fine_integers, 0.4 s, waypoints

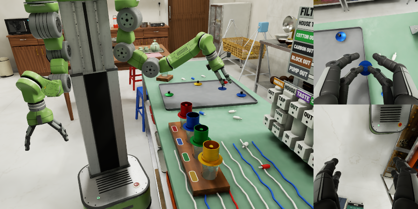R 358 -287 60, 0 0 -100, 0 100 0, 126, tips 18 -74 147, 18 74 147, -18 74 147, -18 -74 147. L 335 630 154, 21 46 -86, 90 -43 0, 30, tips 19 23 147, 18 -23 146, -18 -12 148, -18 12 148. Base. Camera 1279 -163 579, -84 34 -42, 39 92 -4
35787,-28650,6045,4,-31401,34,12610,1842,-7383,14668,1842,7364,14674,-1842,7364,14674,-1842,-7364,14674,33525,62973,15355,-23584,-14888,-6356,3024,1871,2342,14676,1842,-2282,14644,-1842,-1184,14835,-1842,1164,14837,0,0,0

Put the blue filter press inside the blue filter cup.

35813,-28616,6055,1,-31419,0,12610,1842,-7381,14669,1842,7362,14674,-1842,7362,14674,-1842,-7362,14674,39571,54752,17225,-25352,-12559,-6749,3042,1869,2339,14678,1842,-2276,14649,-1842,612,14044,-1842,-591,14066,41,-11,-1
